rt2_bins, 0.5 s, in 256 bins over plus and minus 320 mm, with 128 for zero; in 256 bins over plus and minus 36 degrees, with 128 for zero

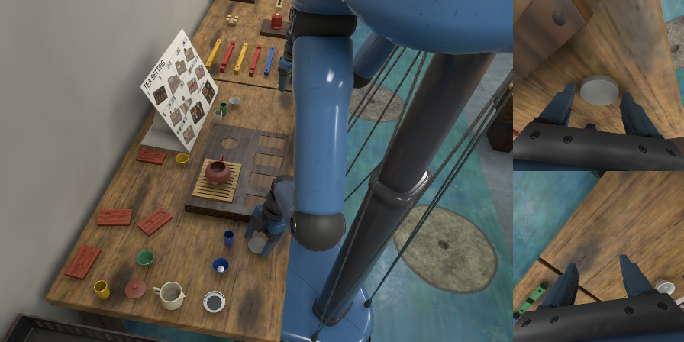R 509 -301 117, 0 0 -100, 0 100 0, 64. L 102 282 21, 5 34 -94, -99 16 0, 71. Base. Camera -265 762 985, 44 -52 -73, -71 -70 8

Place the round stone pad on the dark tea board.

0 128 128 128 128 128 128 81 128 128 128 128 128 128 122 128 128 128
